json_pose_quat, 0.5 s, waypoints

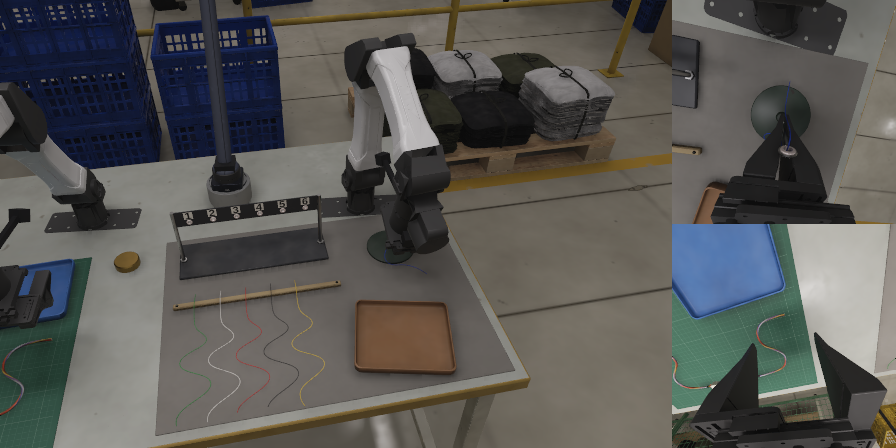R 399 -292 914, -9 1 -100, -5 100 2, 75. L 201 347 862, -35 -4 -94, -10 100 -1, 3. Camera 1010 169 1581, -75 6 -66, 8 100 0
{"right": {"position": [0.399, -0.292, 0.914], "rotation": [0.045, 0.026, -0.999, -0.008], "gripper": 0.075}, "left": {"position": [0.201, 0.347, 0.862], "rotation": [0.177, 0.047, -0.983, 0.013], "gripper": 0.003}}

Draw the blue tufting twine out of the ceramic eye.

{"right": {"position": [0.401, -0.204, 0.918], "rotation": [-0.047, 0.126, -0.988, -0.078], "gripper": 0.056}, "left": {"position": [0.216, 0.356, 0.892], "rotation": [0.154, -0.047, -0.987, 0.001], "gripper": 0.000}}
